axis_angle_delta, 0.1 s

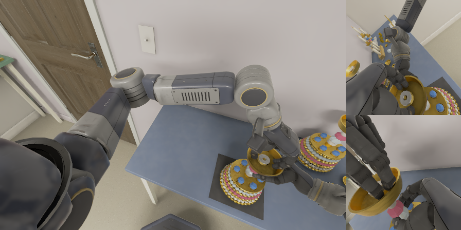R 369 -153 144, -24 88 -40, 97 26 0, 22, tips 18 28 124, 24 64 125, 7 67 125, -10 43 56, -22 42 51. L 363 -147 229, 0 0 -100, 2 100 0, 39, tips 15 -20 124, 23 -73 126, 6 -76 126, -10 -41 66, -21 -39 59. Base. Camera 104 27 628, 60 23 -76, 36 -93 0

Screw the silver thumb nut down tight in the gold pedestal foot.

right position: 0.0 0.1 -0.5; rotation: -0.57 -0.80 0.16 0.4; gripper: 0.7; thumb: -0.9 1.3 -0.4; index: 0.0 -0.4 -0.1; middle: -0.1 -0.9 -0.3; ring: 0.0 -0.1 0.0; little: 0.0 0.0 0.0
left position: 0.0 0.0 -0.2; rotation: 0.00 0.00 1.00 23.0; gripper: 3.8; thumb: 0.0 0.0 0.0; index: 0.0 0.0 0.0; middle: -0.1 0.1 0.0; ring: 0.0 0.0 0.0; little: 0.0 0.0 0.0
base: 0.0 0.0 0.0
